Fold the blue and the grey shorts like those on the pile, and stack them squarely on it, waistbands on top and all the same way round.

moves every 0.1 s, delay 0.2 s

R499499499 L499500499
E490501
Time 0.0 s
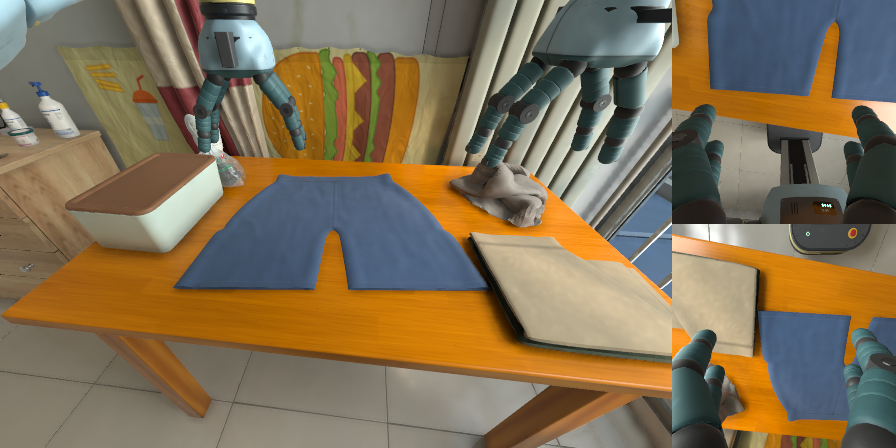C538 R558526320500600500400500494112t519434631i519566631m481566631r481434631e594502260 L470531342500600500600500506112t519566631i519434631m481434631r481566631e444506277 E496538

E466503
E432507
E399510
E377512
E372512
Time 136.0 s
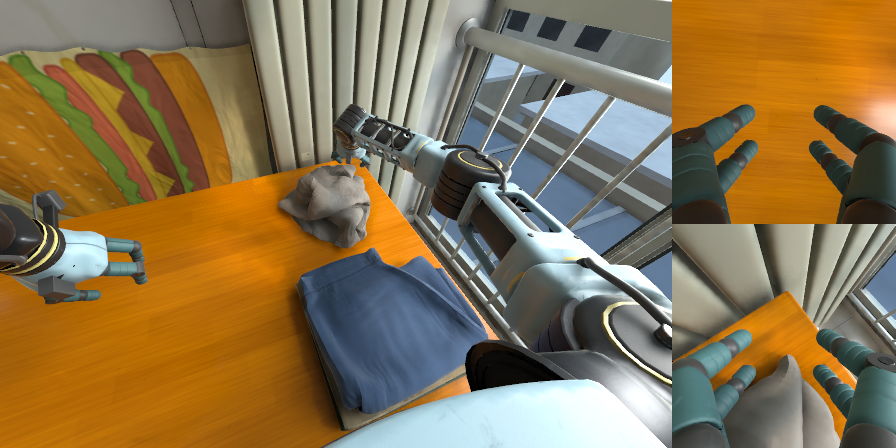C548 R513615424508579561598506480054t519465631i519535631m481536631r481465631e552564328 L412589302486594531591500542050t519533631i519467631m481467632r481532632e380531220 E475548

R500509497
hold
hold
hold
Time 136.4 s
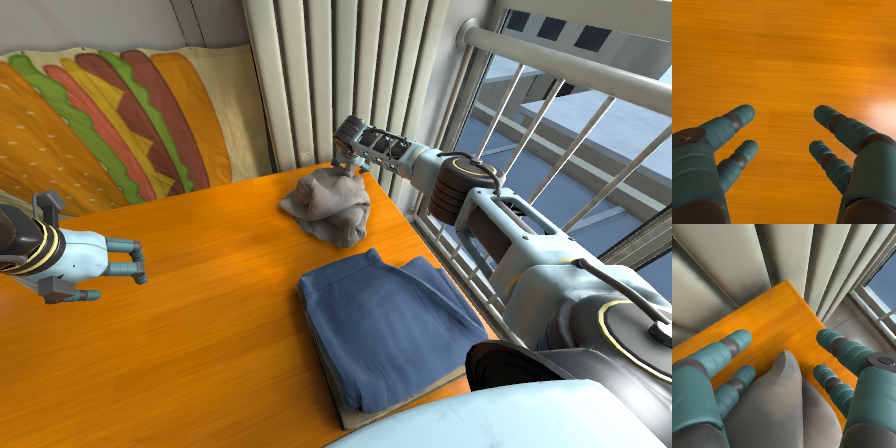C548 R513620424508579561598506480054t519465631i519535631m481536631r481465631e552566327 L412589302486594531591500542050t519533631i519467631m481467632r481532632e380531220 E475548

hold
Rt500502500i500498500m500497500r500502500
Rt500504500i500494500m500494500r500506500
Rt500502500i500498500m500498500r500502500
hold
Rt500502500i500498500m500498500r500502500
Rt500504500i500494500m500494500r500506500
Rt500502500i500498500m500498500r500502500
hold
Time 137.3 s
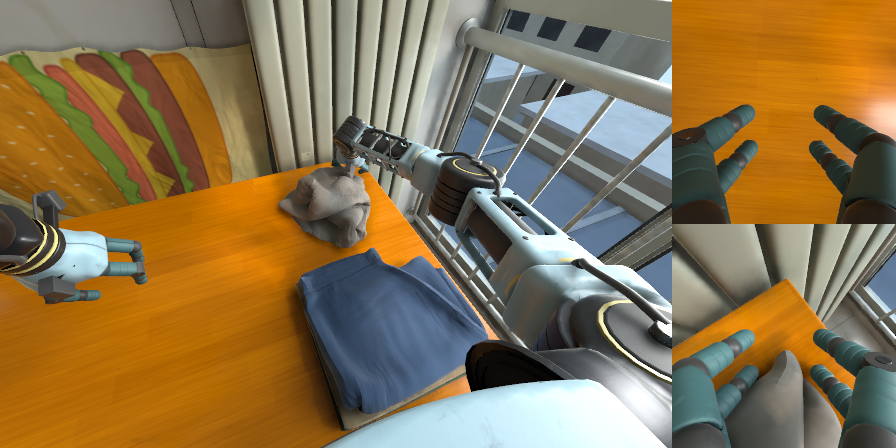C548 R513620424508579561598506480049t519468631i519532631m481532631r481468631e552566327 L412589302486594531591500542050t519533631i519467631m481467632r481532632e380531220 E475548

Rt500502500i500499500m500499500r500501500
Rt500504499i500494499m500494499r500506499
Rt500502500i500498500m500498500r500502500
hold
Rt500502501i500499501m500499501r500501501
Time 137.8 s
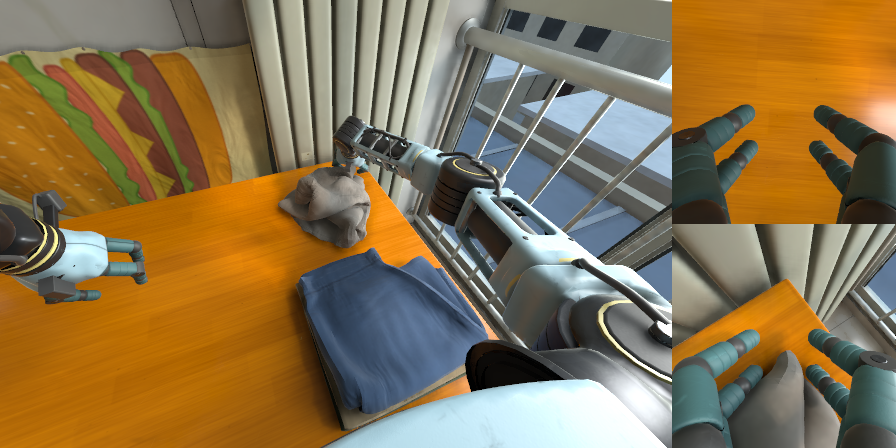C548 R513620424508579561598506480039t519473631i519527630m481527630r481473631e552566327 L412589302486594531591500542050t519533631i519467631m481467632r481532632e380531220 E475548

Rt500503499i500495499m500495499r500505499
Rt500502500i500498500m500498500r500502500
hold
Rt500502501i500499501m500499501r500501501
Rt500503499i500495499m500495499r500506499
Rt500502500i500498500m500498500r500502500
hold
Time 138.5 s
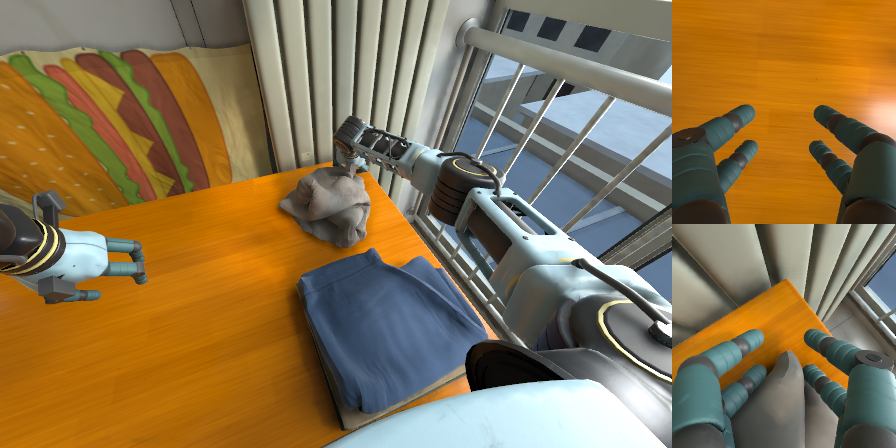C548 R513620424508579561598506480032t519476631i519524631m481524631r481476631e552566327 L412589302486594531591500542050t519533631i519467631m481467632r481532632e380531220 E475548

Rt500502501i500499501m500499501r500501501
Rt500503499i500494499m500494499r500506499
Rt500502500i500498500m500498500r500502500
hold
Rt500502501i500499501m500499501r500501501
Rt500503499i500495499m500494499r500506499
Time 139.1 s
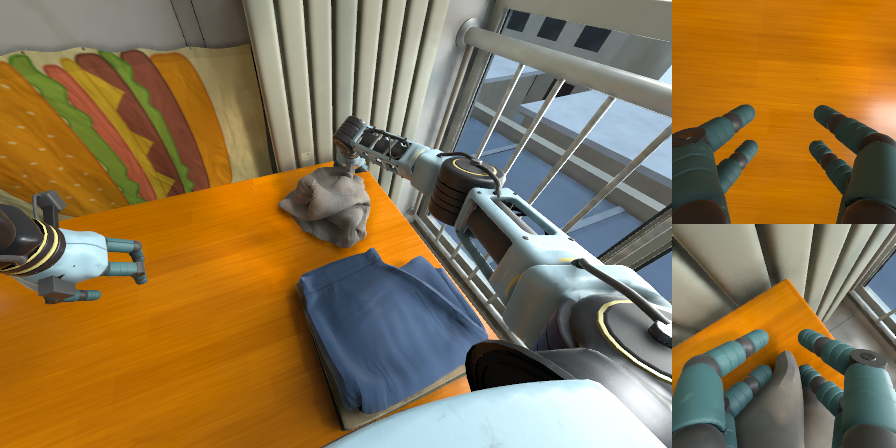C548 R513620424508579561598506480024t519479631i519520631m481520631r481480631e552566327 L412589302486594531591500542050t519533631i519467631m481467632r481532632e380531220 E475548

Rt500502500i500498500m500498500r500502500
hold
Rt500502501i500499501m500499501r500501501
Rt500503499i500495499m500495499r500505499
Rt500502500i500498500m500498500r500502500
Rt500501500
Rt500502500i500499500m500499500r500501500
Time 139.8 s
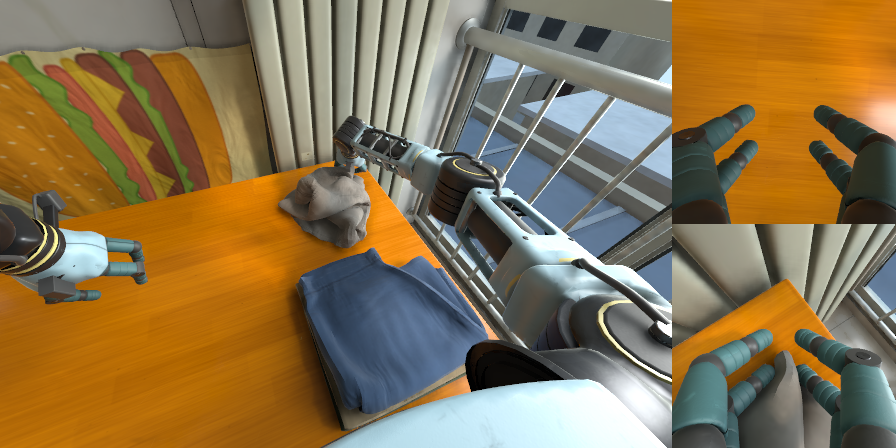C548 R513620424508579561598506480017t519483631i519516631m481516631r481484631e552566327 L412589302486594531591500542050t519533631i519467631m481467632r481532632e380531220 E475548

Rt500503499i500495499m500495499r500506499
Rt500502500i500499500m500498500r500502500
Rt500504499i500494498m500493498r500507498
Rt500501501i500500501m500499501r500501501
Rt500503499i500494498m500494498r500506498
Rt500501501i500501501m500500501r500500501
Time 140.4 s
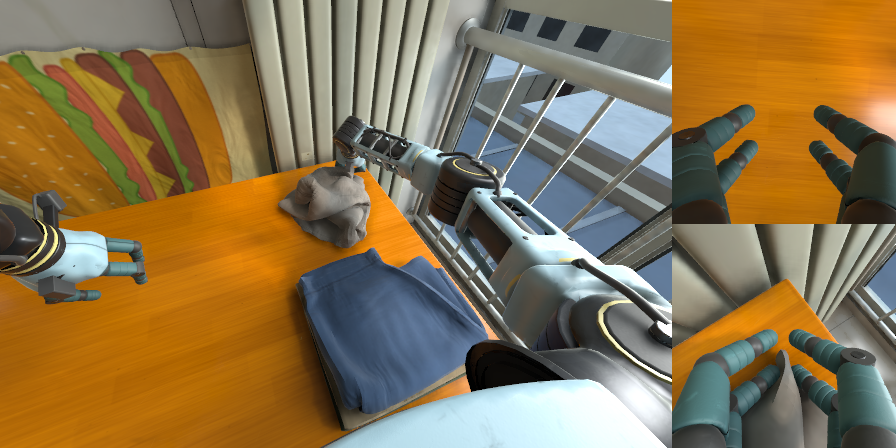C548 R513620424508579561598506480007t519488630i519511630m481511630r481489630e552566327 L412589302486594531591500542050t519533631i519467631m481467632r481532632e380531220 E475548

Rt500505498i500494498m500493497r500508497
Rt500501501i500501502m500499501r500501501
Rt500504501i500498502m500496501r500504501
Ri500498501r500499500
Rt500505500i500496500m500494499
Rt500506500i500495500m500493499r500500499
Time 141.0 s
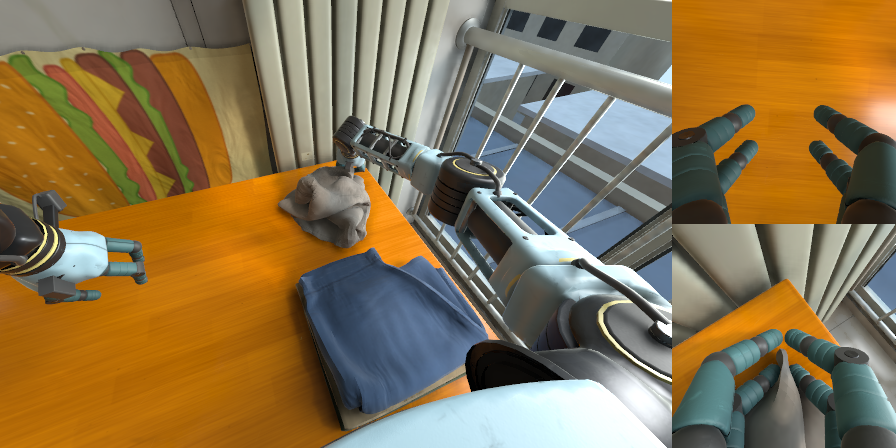C548 R513620424508579561598506480000t519492631i519508631m481510632r481490632e552566327 L412589302486594531591500542050t519533631i519467631m481467632r481532632e380531220 E475548

Rt500506499i500495500m500493499
Ri500493499m500493499
Rt500506497i500491496m500492496r500508497
Rt500514493i500480489m500482490r500521491
Rt500521487i500469479m500471480r500532482
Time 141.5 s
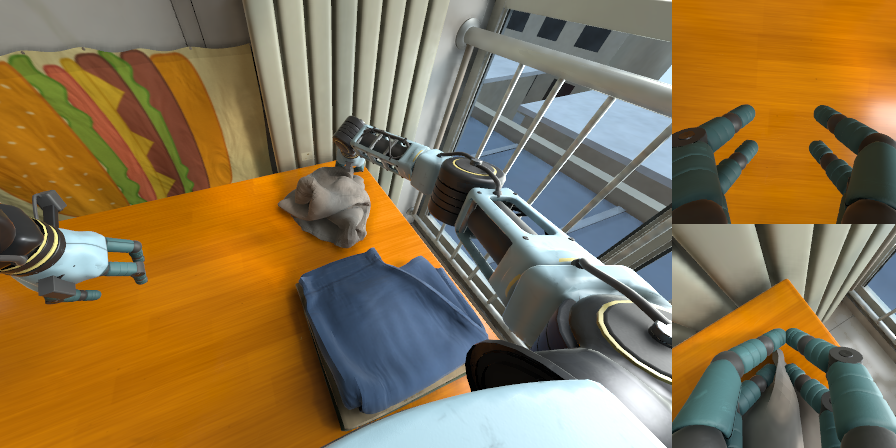C548 R513620424508579561598506480000t519495632i519507633m481505632r481487632e552566327 L412589302486594531591500542050t519533631i519467631m481467632r481532632e380531220 E475548

Rt500525484i500464474m500466475r500536477
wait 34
R500486498 L492495490501501501500t500502500i500498500m500498500r500502500
R500472496500498499500 L484490481503502501500t500503500i500497500m500497500r500504500
R499459495e510482502 L478487473504503502500
R498454492500497499500 L477487470504504502500t500503500i500497500m500497500r500504500
R497453491500497499500 L479488472504503502500
